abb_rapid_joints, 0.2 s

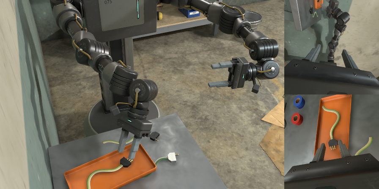R joints 80 -4 -35 23 -24 -85 -71, 811 -203 50, 37 -44 -82, -89 -42 -18, 42. L joints 86 27 -90 37 -47 91 -53, 665 185 152, -17 -98 2, -2 3 100, 70. Torso joints 589. Camera 1428 -352 809, -73 25 -64, 34 94 -2
T_ROB_R: MoveAbsJ [80.2,-4.4,-35.2,23.3,-24.3,-84.7,-71.1], vmax, fine, tool0;
T_ROB_R: g_MoveTo 41.9;
T_ROB_L: MoveAbsJ [85.6,27.2,-90.1,36.6,-47.0,90.7,-52.9], vmax, fine, tool0;
T_ROB_L: g_MoveTo 70.5;
Set_torso [588.5];

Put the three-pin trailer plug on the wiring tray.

T_ROB_R: MoveAbsJ [83.2,-4.7,-31.7,25.3,-27.7,-90.0,-70.5], vmax, fine, tool0;
T_ROB_R: g_MoveTo 79.9;
